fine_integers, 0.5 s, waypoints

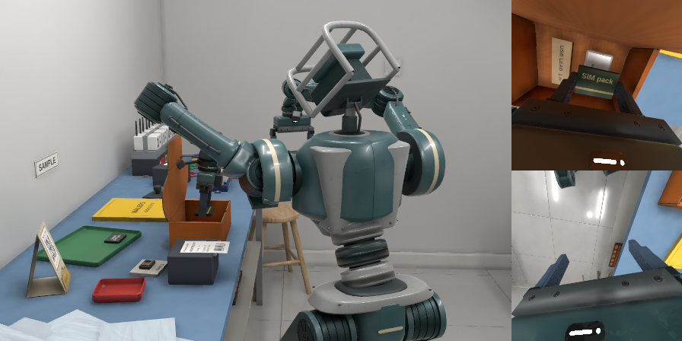R 417 -1 213, 0 0 -100, 0 100 0, 110. L 357 303 78, 3 12 -99, 93 -38 -1, 68. Base. Camera -1219 651 590, 92 -30 -24, -31 -95 -1
41692,-83,21266,34,31414,6,11000,35650,30327,7810,-25410,-17074,-1412,6830,0,0,0

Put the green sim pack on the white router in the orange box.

41688,-83,21269,33,31415,7,11000,35576,30297,3484,-25461,-17023,-1436,6386,-25,-8,-2
